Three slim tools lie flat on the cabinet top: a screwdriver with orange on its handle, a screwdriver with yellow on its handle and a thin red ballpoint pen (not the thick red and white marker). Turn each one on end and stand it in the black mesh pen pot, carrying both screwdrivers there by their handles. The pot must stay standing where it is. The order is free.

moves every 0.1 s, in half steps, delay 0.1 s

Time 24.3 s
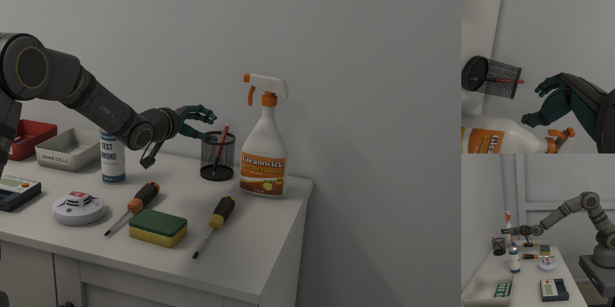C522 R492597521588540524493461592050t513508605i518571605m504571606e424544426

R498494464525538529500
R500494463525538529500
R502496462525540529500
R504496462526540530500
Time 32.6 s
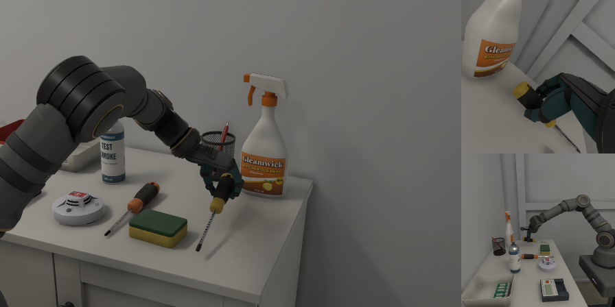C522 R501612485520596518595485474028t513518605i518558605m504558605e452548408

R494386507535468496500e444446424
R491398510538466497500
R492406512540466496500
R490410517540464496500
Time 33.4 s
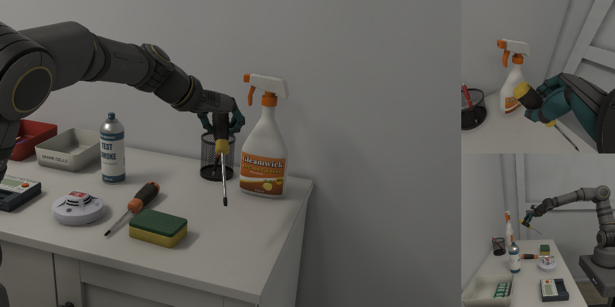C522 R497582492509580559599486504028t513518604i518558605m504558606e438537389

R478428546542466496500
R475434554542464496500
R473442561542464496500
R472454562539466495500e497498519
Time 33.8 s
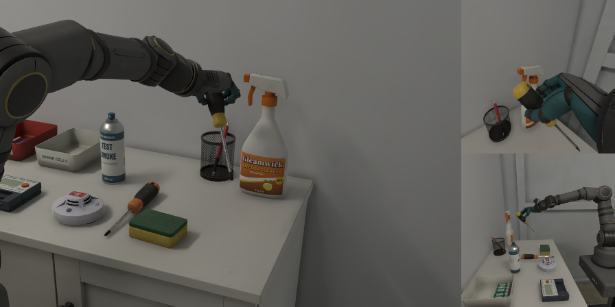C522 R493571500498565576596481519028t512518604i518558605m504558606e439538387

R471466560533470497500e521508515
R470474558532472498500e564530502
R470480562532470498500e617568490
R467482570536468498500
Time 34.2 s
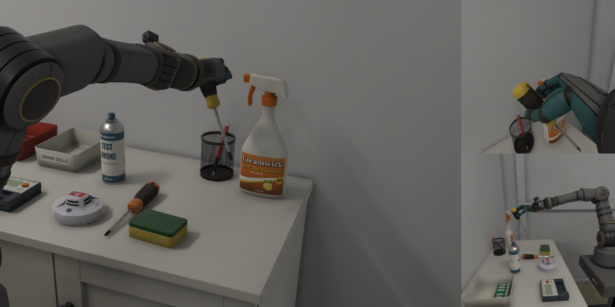C522 R488566510486551585592475530028t512518604i518558605m504558606e446541388

R463482576540466496500
R461484579542466496500
R457484583543466495500
R452488587542466496500
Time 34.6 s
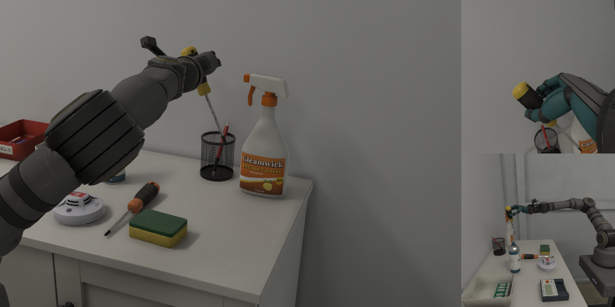C522 R482562522471533590585466540028t512518604i518558605m504558606e467560391

R443498593538470497500
R440510595532474498500
R446520583523484497500
R456524566513490499500
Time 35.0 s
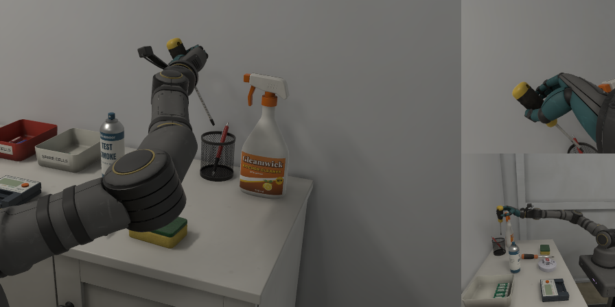C522 R473562536458518589578457545028t512518604i518558605m504558606e475581405

R472518542
hold
R495504509502500499500
hold
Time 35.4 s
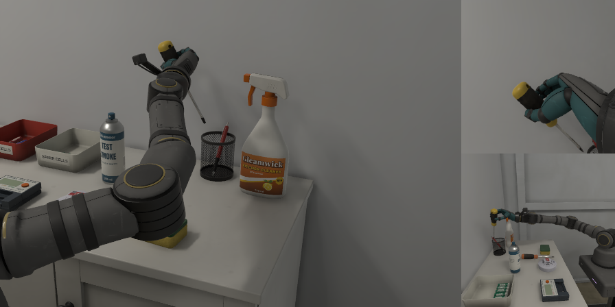C522 R469564541456516589577456546028t512518604i518558605m504558606e475586411

hold
hold
R506506493499500498500
R513516490497502497500
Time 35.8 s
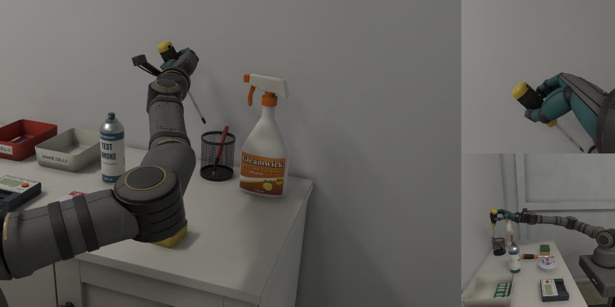C522 R469565541457516589577455546028t512518604i518558605m504558606e475587411

R523540493493504494500
R529560501489506494500
R535580505489506494500
R539590505
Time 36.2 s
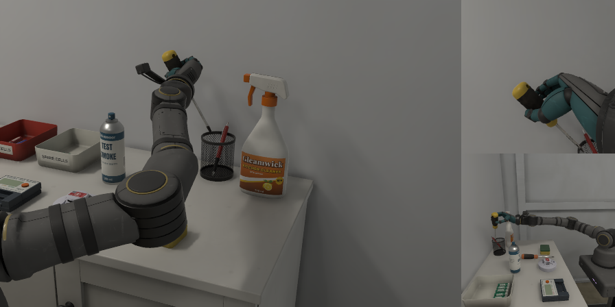C522 R473572541459521589577455546028t512518604i518558605m504558606e476588410

R543594504
R542592502
R538582502
R532568500
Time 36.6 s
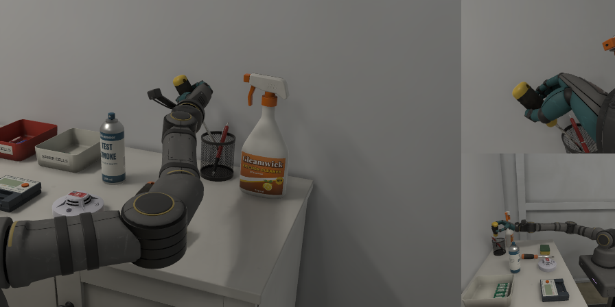C522 R480586541460523589577455546028t512518604i518558605m504558606e477599410

R523552499
R517536499
R509522501
hold
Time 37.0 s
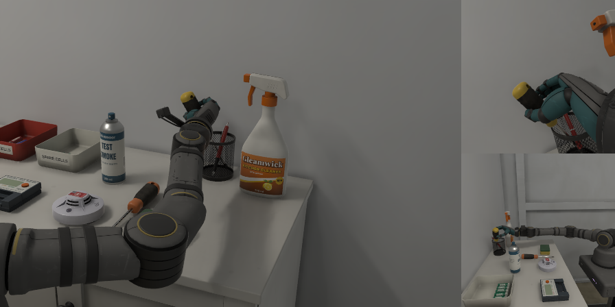C522 R483593541460523589577455546028t512518604i518558605m504558606e476605410

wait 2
Rt500509498i500495499
Rt500503500i500498500m500498500
Rt500499500i500501500m500501500
Rt500499500i500501500m500502500
Rt500499500i500502500m500502500
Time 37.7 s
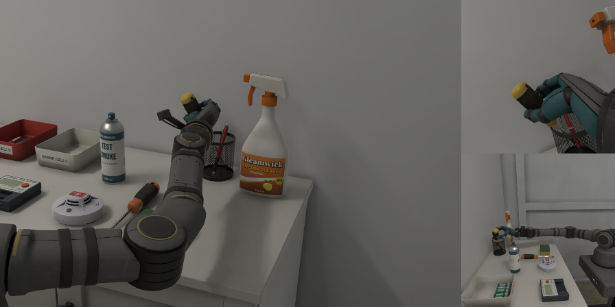C522 R483594541460523589577455546031t513516605i518560605m504559606e476605410

Rt500498500i500502500m500503500
Rt500495500i500506500m500507500
Rt500490500i500511500m500512499
Rt500492500i500509500m500509499
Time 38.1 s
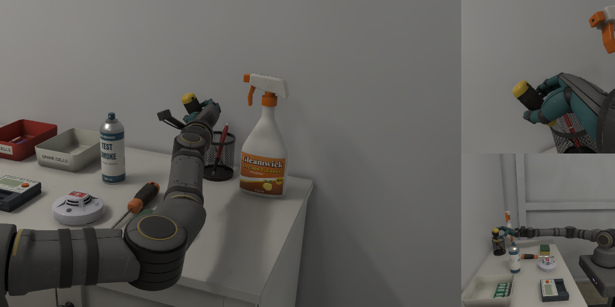C522 R483594541460523589577455546042t513512605i518566605m504566606e476605410

hold
hold
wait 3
R505492487499498498500
R511484474498496494500
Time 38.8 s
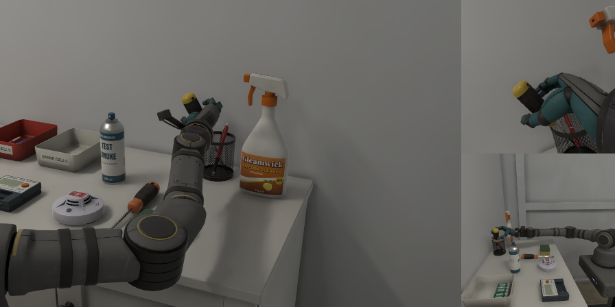C522 R483594541460523589577455546052t513507605i518571605m504571605e476605409

R515474457497490488500
R515470448496482480500t500501500m500499500
R512468445493476473500
R505470446491470467500
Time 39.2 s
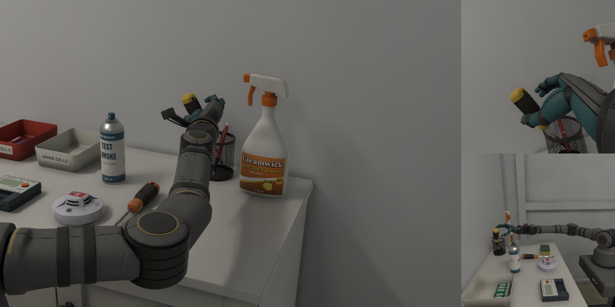C522 R485590534456528586569450552051t513507605i518571605m504571605e478599403

R499474451489466463500
R492478456490466461500
R488482460490464461500
R480486463490466461500
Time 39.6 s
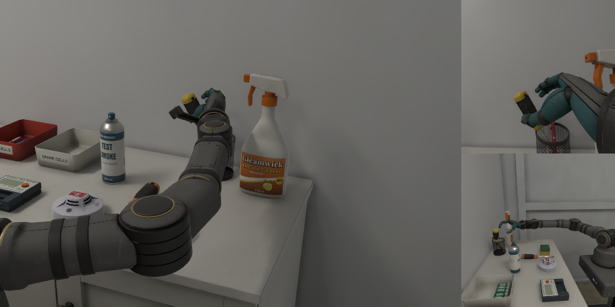C522 R484587526449542575548441565050t513508605i518571605m504571605e478590398

R477488466491464463500
R472490468491466463500
R471492471490464461500
R467496473488466462500
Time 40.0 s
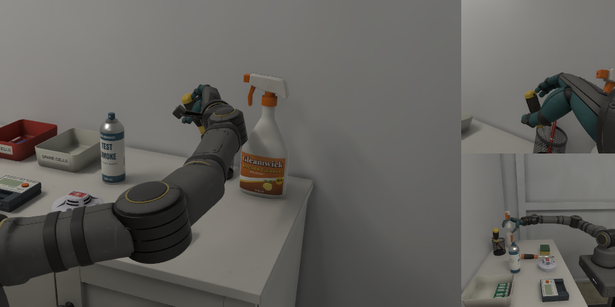C522 R480586521446556563523437574050t513508605i518571605m504571605e478585398

R467498473488464462500
R465500473488466462500
R465502473490466461500
R463502474490466461500
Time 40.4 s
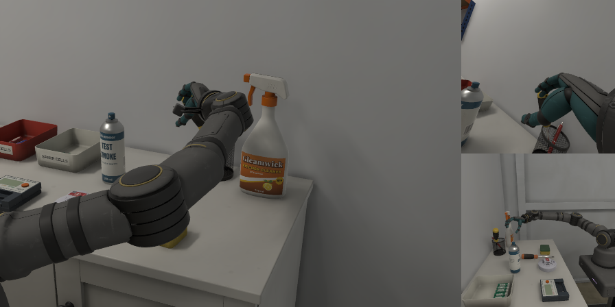C522 R475586516449570550496440580050t513508605i518571605m504571605e476580400

R463504474491464463500
R464506476491464463500
R466506475491464463500
R463508474490466461500
